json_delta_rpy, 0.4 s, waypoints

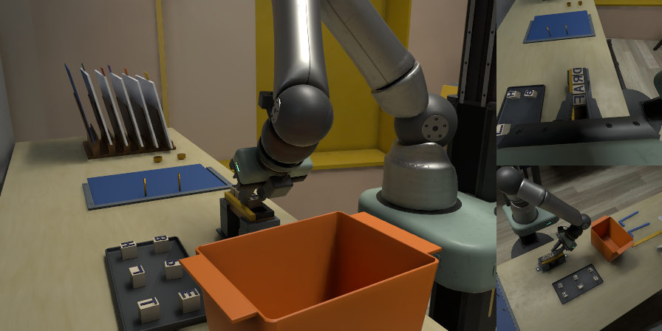R 419 23 100, 0 -71 -70, -100 0 0, 23. Camera 703 679 360, -37 -88 -28, -92 39 -2

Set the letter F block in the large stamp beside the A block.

{"arm": {"position": {"x": 0.1, "y": 0.0, "z": 0.0}, "grip": 0.31}}
